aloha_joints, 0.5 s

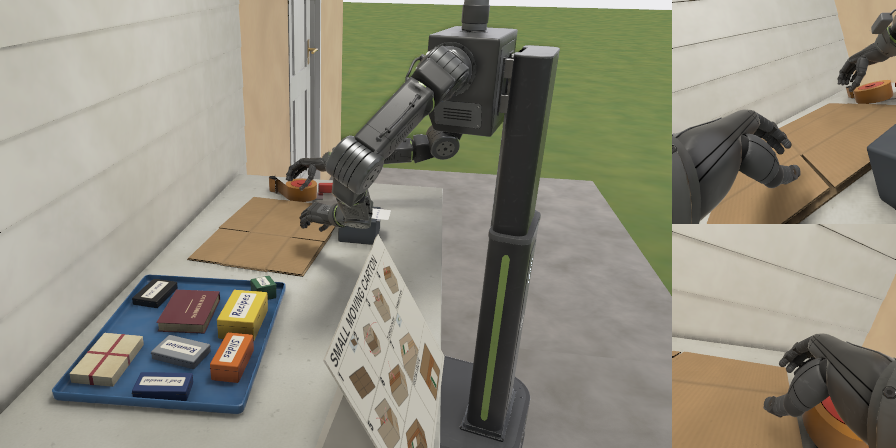R joints 15 15 -32 81 -6 -22 62, 594 -75 99, 41 47 -78, 91 -18 37, 44, tips 12 11 105, 18 67 105, 3 67 105, -10 68 102, -23 70 92. L joints 35 58 -101 110 -59 -51 144, 403 168 82, 43 -40 -81, -89 -2 -46, 24, tips 12 -21 104, 18 -57 106, 3 -58 105, -10 -58 102, -23 -60 92. Torso joints 827. Base. Camera -266 1553 746, 37 -84 -40, -91 -41 1
[0.615, 1.012, -1.769, 1.914, -1.023, -0.885, 2.514, 0.30, 0.012, -0.021, 0.104, 0.018, -0.057, 0.106, 0.003, -0.058, 0.105, -0.010, -0.058, 0.102, -0.023, -0.060, 0.092, 0.259, 0.262, -0.554, 1.408, -0.108, -0.390, 1.088, 0.54, 0.012, 0.011, 0.105, 0.018, 0.067, 0.105, 0.003, 0.067, 0.105, -0.010, 0.068, 0.102, -0.023, 0.070, 0.092, 0.827, 0.000, 0.000, 0.000]

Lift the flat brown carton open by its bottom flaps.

[0.480, 0.804, -1.751, 1.689, -1.292, -1.078, 2.695, 0.30, 0.012, -0.021, 0.105, 0.018, -0.057, 0.106, 0.003, -0.057, 0.106, -0.010, -0.058, 0.103, -0.023, -0.060, 0.092, 0.582, 0.191, -1.108, 1.092, 0.055, -0.099, 0.922, 0.54, 0.012, 0.011, 0.104, 0.018, 0.067, 0.105, 0.003, 0.068, 0.105, -0.010, 0.069, 0.102, -0.024, 0.070, 0.092, 0.827, 0.000, 0.000, 0.000]
